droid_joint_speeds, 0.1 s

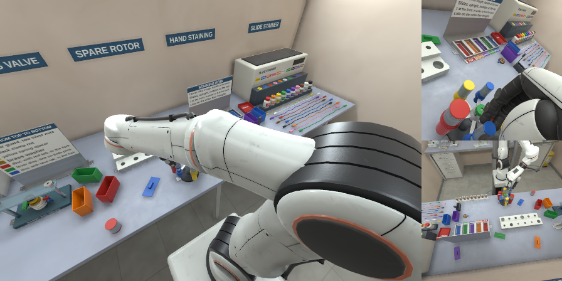R joints -24 -16 130 -65 87 84, 433 16 185, 2 -1 -100, 34 -94 2, 15, tips 21 46 177, 34 83 179, 9 83 178, -15 61 79, -31 59 72. Torso joints 433. Base. Head -32 45. Camera 10 114 702, 60 -37 -70, -52 -85 0

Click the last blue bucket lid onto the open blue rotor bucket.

[0.01, 0.07, 0.11, 0.03, -0.18, 0.19, 1.00, 0.000, 0.000, 0.000, 0.000, 0.000, 0.000, 0.000, 0.000, 0.000, 0.000, 0.000, 0.000, 0.000, 0.000, 0.000, 0.000, 0.000, 0.000, 0.00, 0.00, 0.00]
